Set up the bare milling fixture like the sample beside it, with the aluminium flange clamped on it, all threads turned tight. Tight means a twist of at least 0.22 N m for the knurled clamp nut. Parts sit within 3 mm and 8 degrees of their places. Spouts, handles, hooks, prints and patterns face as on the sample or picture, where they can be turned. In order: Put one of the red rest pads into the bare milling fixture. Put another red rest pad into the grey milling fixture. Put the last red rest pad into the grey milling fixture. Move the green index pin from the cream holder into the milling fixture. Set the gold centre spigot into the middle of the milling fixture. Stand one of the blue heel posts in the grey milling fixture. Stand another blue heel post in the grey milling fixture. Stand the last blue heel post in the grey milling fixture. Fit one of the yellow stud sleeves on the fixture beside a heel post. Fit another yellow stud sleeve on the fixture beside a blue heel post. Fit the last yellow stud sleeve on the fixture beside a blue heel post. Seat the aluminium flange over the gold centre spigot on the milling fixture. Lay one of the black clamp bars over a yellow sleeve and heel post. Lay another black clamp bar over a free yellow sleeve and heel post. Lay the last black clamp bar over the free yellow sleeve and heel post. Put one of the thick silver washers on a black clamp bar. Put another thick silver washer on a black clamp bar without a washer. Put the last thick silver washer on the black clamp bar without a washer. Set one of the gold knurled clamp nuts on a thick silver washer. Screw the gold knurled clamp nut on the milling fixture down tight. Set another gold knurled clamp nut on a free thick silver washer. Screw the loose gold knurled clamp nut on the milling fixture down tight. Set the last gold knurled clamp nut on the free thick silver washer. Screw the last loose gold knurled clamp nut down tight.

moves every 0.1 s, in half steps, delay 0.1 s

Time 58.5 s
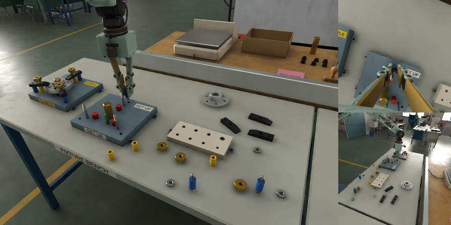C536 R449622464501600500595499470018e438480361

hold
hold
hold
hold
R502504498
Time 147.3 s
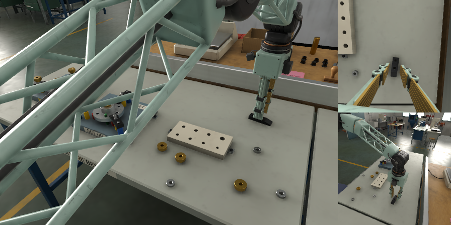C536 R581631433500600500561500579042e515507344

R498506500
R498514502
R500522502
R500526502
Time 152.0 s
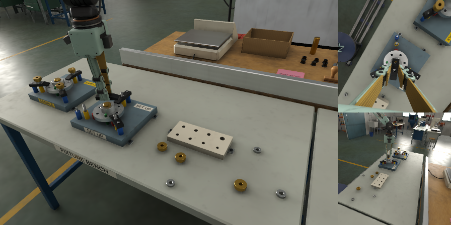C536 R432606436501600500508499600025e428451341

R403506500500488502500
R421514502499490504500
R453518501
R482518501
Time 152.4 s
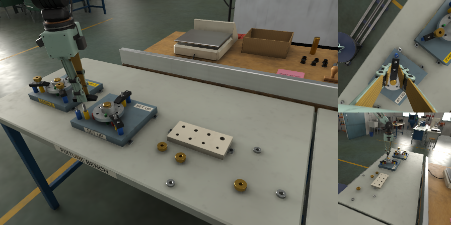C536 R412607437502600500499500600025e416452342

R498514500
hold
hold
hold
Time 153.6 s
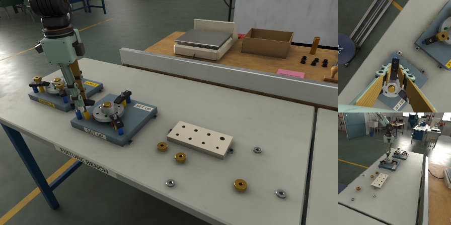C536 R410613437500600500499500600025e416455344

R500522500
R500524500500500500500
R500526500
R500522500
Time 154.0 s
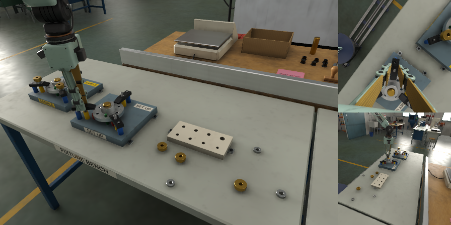C536 R410618437500600500498500600025e416458346

R500516500
R500506500
hold
hold
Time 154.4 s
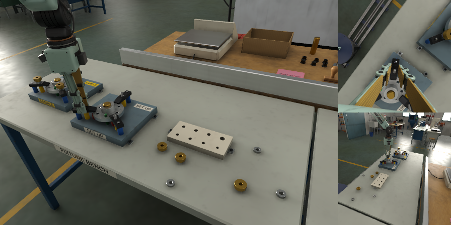C536 R410620437500600500498500600025e416459347

R500502500
R500502500500500500510
R500502500500500500509
hold
hold
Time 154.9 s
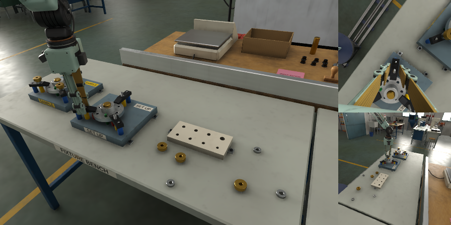C536 R410620437500600500498500600035e416459348

R500496500
R500482500
R502466498
R509450491500502500500
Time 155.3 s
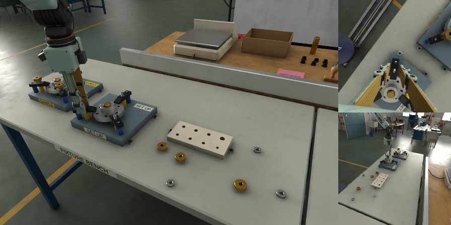C536 R410618437500600500498500600035e416459347

R521444479498506500500
R544448460498512500500
R567462441500514500500
R581480429500516500500
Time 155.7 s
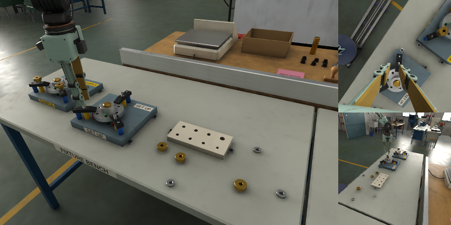C536 R416608432500600500504500600035e418451341

R586488424498518500500
R588500422496518499500
R588506422496518499506
R588512422496518499500
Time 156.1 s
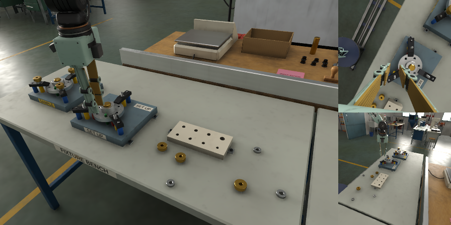C536 R433606416500600501516499599035e428441331

R586514422496518497500
R588518424496518497500
R586520424496518497500
R588524424496518497500
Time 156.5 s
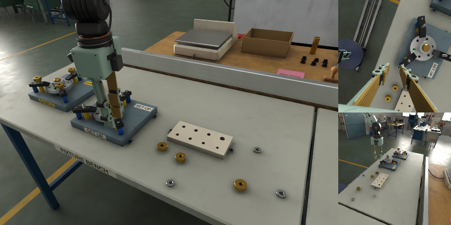C536 R451609400499600501529499596041e438435324

R586526424498518498500
R586526424498518498500
R586530426496518497500
R583534427496516497500
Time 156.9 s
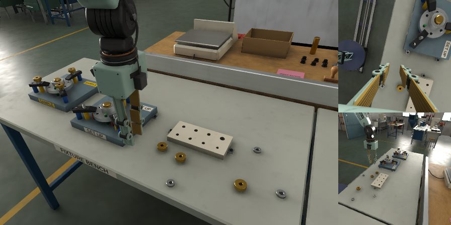C536 R469614384499600501541499591041e450433319

R584538425496516497500
R581540427498516498500
R579544431498516498500
R565546443498514498500
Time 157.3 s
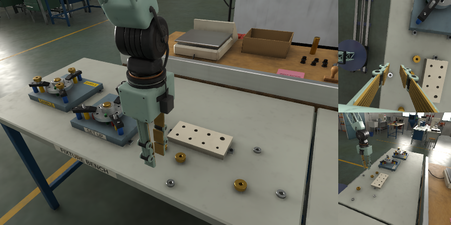C536 R485622369499600501551500586041e462434316

R549546457496512497500
R528538476
R514530490
R502516498
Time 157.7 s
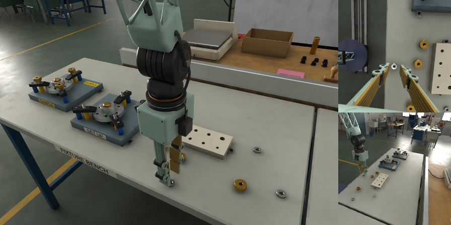C536 R494630361499600500557501582041e473438317

R498508500
R498504500500500498500
R500502500
hold
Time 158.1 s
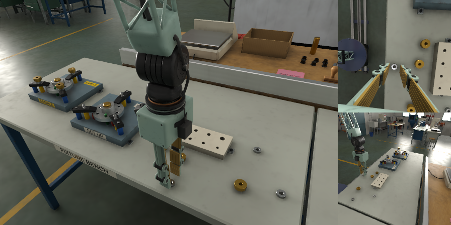C536 R494632361500600500557500582041e473440318

hold
R498510500500502500500
R498520500
R498526500
R500520500
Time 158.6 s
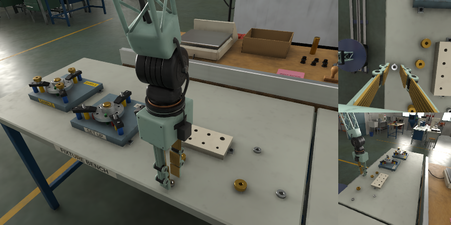C536 R494634361500600500558500582041e473441320

R500510500
hold
hold
R500500500500500500473
hold
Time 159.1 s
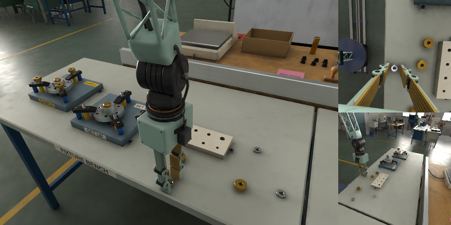C536 R494637361500600500558500582041e474443321

hold
hold
hold
hold
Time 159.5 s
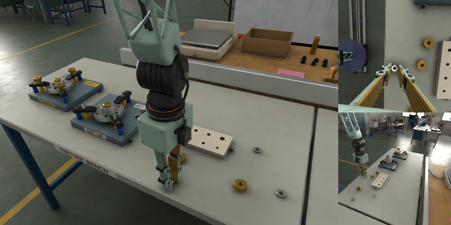C536 R494637361500600500558500582024e474443321

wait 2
R498484502
R493466509
R474446528
R454438552
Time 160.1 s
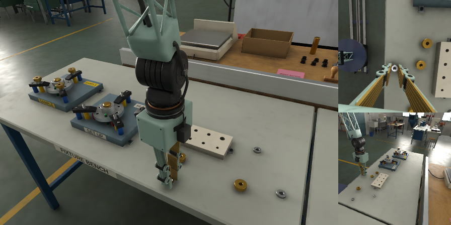C536 R493634362500600500558500582023e473441320

R439438570
R434442579
R429450583
R427454584
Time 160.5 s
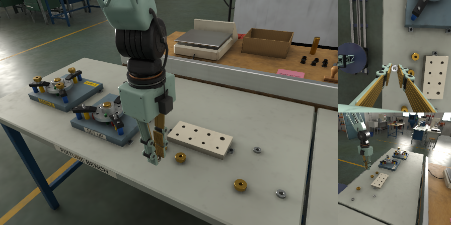C536 R483621375501600499558500582023e460435318

R427458586
R427462586
R424466588
R424468588
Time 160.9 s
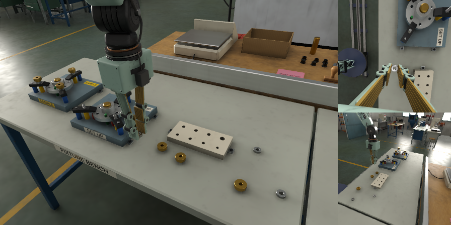C536 R468612392501600499558500582023e449435322

R424474588
R427482586
R434496577
R449510561
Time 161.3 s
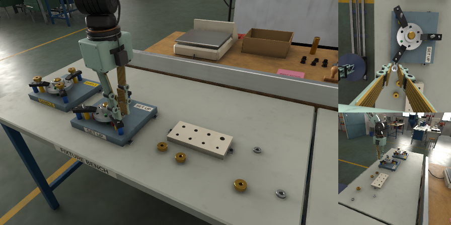C536 R453606410501600498558501581023e440439328

R470522536
R488524514
R500518502
R502510500
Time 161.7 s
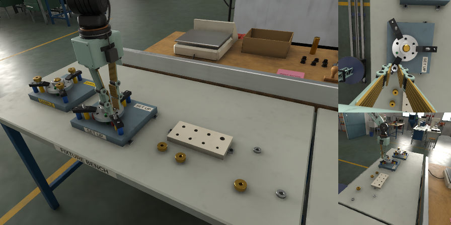C536 R445609418501600499558501582023e436444334

hold
hold
R500508500
R500516498
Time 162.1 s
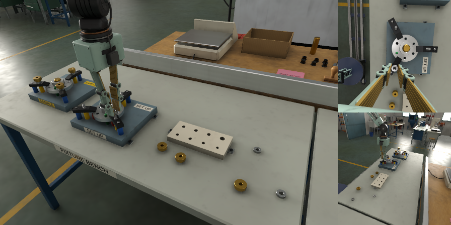C536 R445610418500600500558500582023e436444334

R502524500
R502526500
R500526500
R500522500
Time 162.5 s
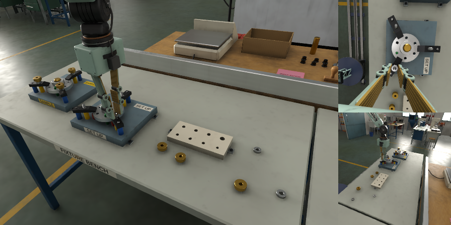C536 R445614418500600500558500582023e436446336

R500512500
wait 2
R500502500
R500500500500500500510
hold
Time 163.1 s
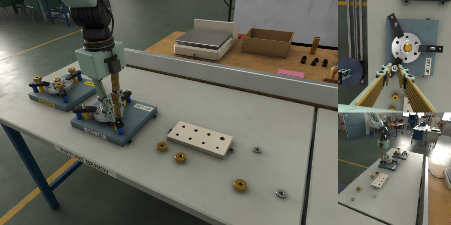C536 R445617418500600500558500582023e437447337

hold
hold
R500498500
R502484500
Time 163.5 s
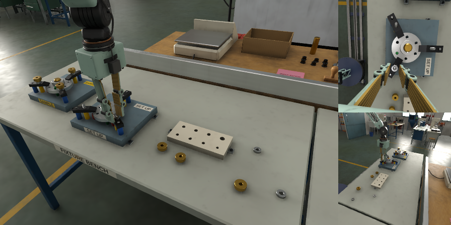C536 R445617418500600500558500582034e437447337

R506470499500502500500
R523456493500504500500
R544454490500508500500
R571460486500512500500
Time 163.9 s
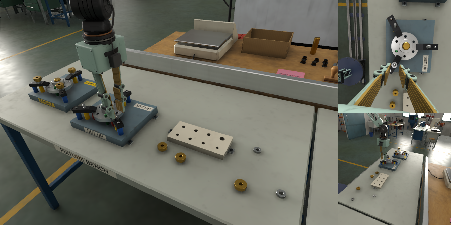C536 R448611418500600500559500580034e437444334

R592472481500516500500
R606486477500518500500
R611492476500518500500
R613500476498518500500
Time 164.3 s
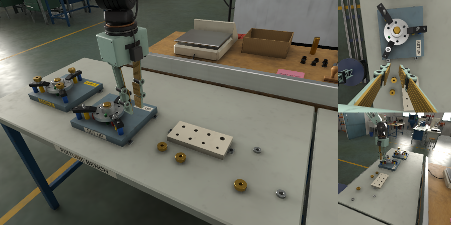C536 R467605413499600501568500573034e447441329

R612508478498518498507
R610512478498518498500
R608512478501518496500
R610516478501518496500
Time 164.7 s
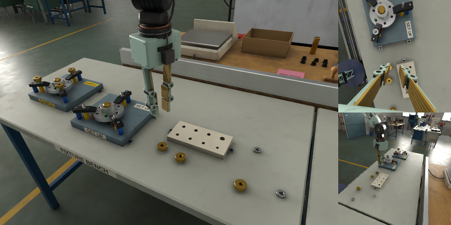C536 R490606409499600500577501564040e460442326

R611518476501518496500
R610522478498516498500
R608522478498516498500
R606524479501518496500
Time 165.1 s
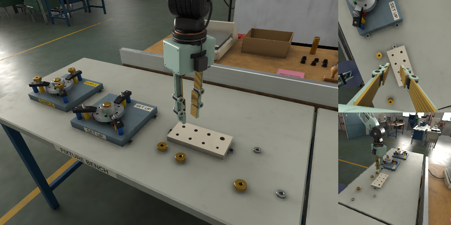C536 R512610404499600500584501554041e473446325

R606526477501518496500
R608526478501518496500
R608530478500518498500
R604532479501516496500
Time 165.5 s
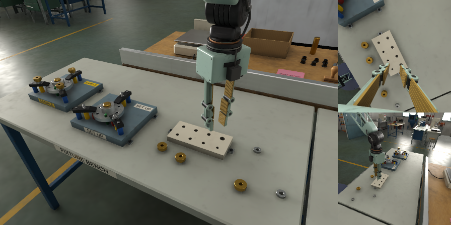C536 R534615399499600500590501543041e487452324

R604534479501516496500
R602540479501516496500
R600542480501516496500
R581544484501514496500
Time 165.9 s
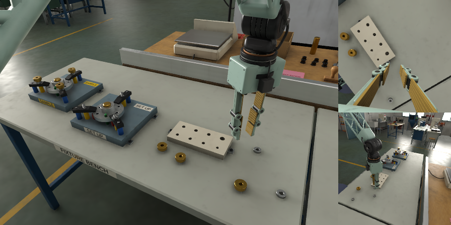C536 R556623394499600500595501532041e501460323

R560542489501510496500
R533534493501506496500
R512528498
R500514500
